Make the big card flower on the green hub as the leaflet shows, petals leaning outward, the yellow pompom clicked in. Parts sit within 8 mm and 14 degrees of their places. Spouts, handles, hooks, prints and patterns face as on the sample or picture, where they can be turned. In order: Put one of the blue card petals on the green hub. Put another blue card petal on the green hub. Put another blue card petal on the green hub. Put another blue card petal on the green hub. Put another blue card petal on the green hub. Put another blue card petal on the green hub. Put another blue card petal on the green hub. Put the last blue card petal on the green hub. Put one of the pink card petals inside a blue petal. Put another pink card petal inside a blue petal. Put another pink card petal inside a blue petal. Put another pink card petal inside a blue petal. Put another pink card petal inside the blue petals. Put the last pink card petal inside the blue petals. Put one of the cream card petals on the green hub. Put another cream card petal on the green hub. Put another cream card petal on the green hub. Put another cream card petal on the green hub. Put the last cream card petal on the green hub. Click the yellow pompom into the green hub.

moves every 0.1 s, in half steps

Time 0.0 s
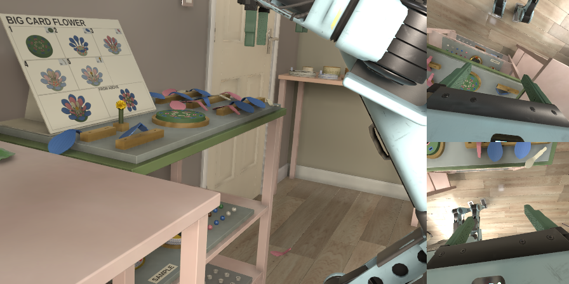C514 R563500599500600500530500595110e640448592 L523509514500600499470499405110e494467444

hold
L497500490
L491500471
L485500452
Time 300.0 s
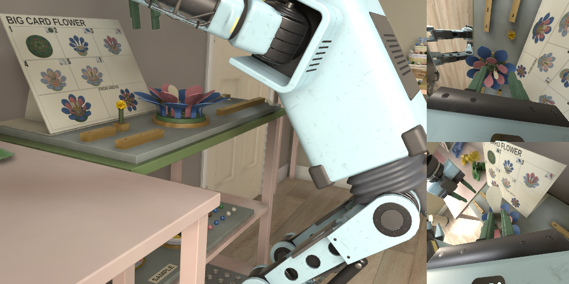C514 R472479586447570452450520584016e547480661 L459502540510599508415504553048e452473462

R551530435495480530500 L552448566511522495500
R548550441495482530500 L552456564511522495500
R539568452497484526500 L550474559511522495500
R530578463498486524500 L547492553511522495500
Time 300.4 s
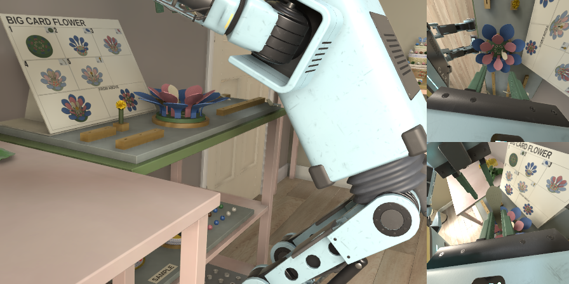C514 R482489573440557443436509576016e551489665 L471493554515598513426503567048e452468475

R519578474498490520500e519554514 L534516540509518495500
R512576483499492514500e519548512 L523536527506512497500
R505568490499494510500 L514544516504506498500
R502560496499496508500 L507540509
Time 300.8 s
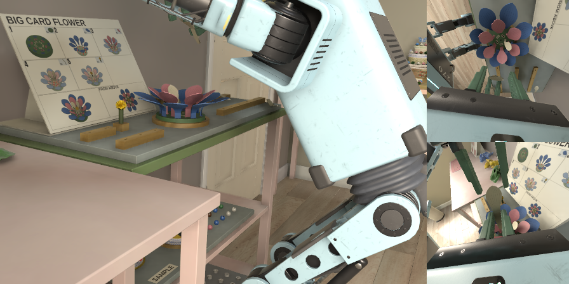C514 R485506569438548439430502572016e555501668 L477499560519597516433501574048e450472480

R500554500 L506532505
R500546502500500502500 L506524505
R500534500 L502512502
R500526500
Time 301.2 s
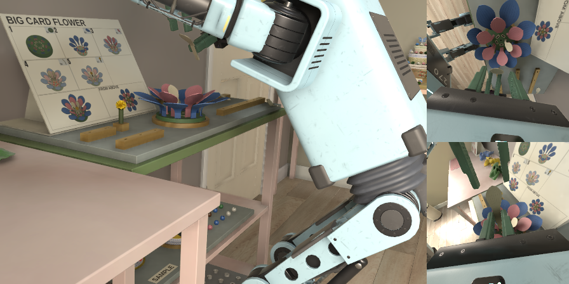C514 R485516569437547438430500571016e557509668 L478504561519597516433501574048e449474480

R500514500
hold
R500500500
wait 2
R500500500500500500497 L504512502
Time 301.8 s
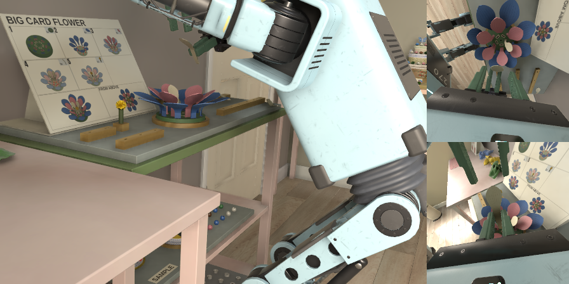C514 R485517569437547438430500571016e557510668 L478504561519597517433501574048e449474480

L508524505500500502500
L507528507498500502500
L505526507
L506522505
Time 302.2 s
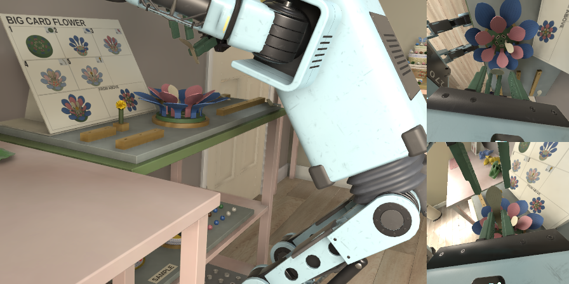C514 R485517569437547438430500571015e557510668 L479509562519597516433501574048e449476482

L504518502
L502514502
L500510502
hold
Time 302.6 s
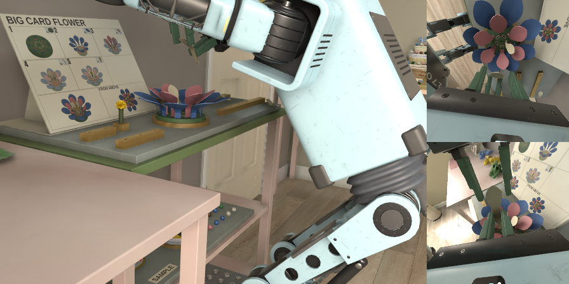C514 R485517569437547438430500571015e557510668 L480513563519597516433501574048e448478482

L500502500
L500500500500500500497
hold
L500500500500500500497
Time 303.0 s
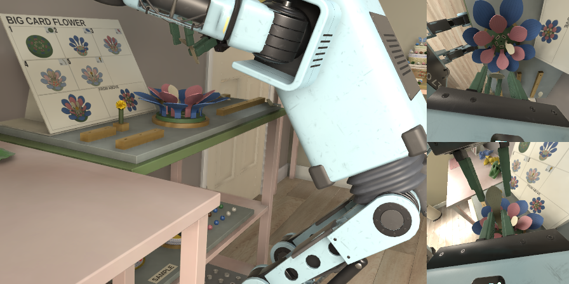C514 R485517569437547438430500571015e557510668 L480513563519597516433501574045e448478482

hold
L500500500500500500497
hold
L500500500500500500497
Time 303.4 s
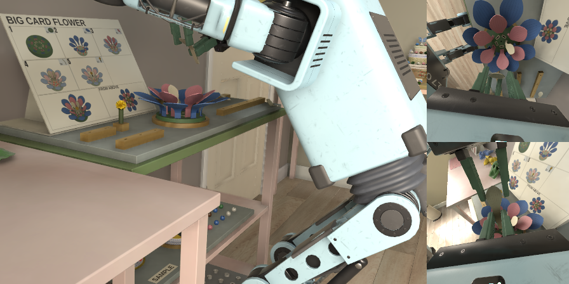C514 R485517569437547438430500571015e557510668 L480513563519597516433501574039e448478482

hold
L500500500500500500497
hold
L500500500500500500497
hold
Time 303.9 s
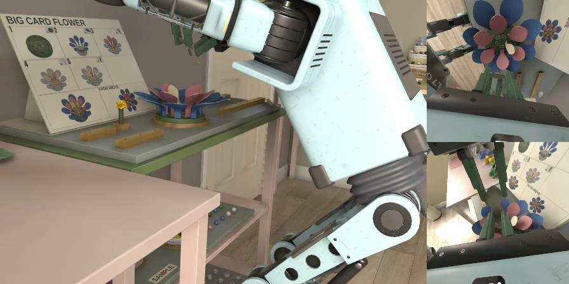C514 R485517569437547438430500571015e557510668 L480513563519597516433501574033e448478482

R500500500500500500513 L500500500500500500497
hold
hold
hold
hold
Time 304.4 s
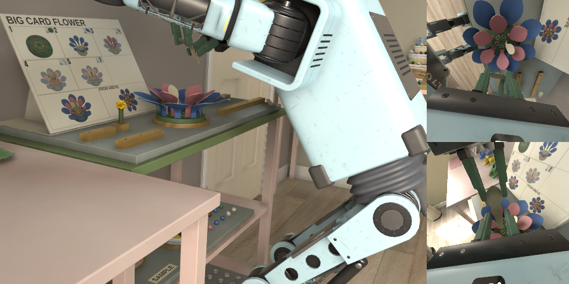C514 R485517569437547438430500571028e557510668 L480513563519597516433501574033e448478482

R504496504
R509492509
R515490514
R516488516
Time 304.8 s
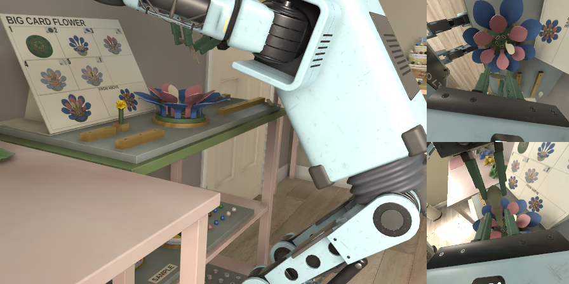C514 R487516571437547438430500571028e560509669 L480513563519597516433501574033e448478482

R516488518
R516488518
R515490514
R509492509
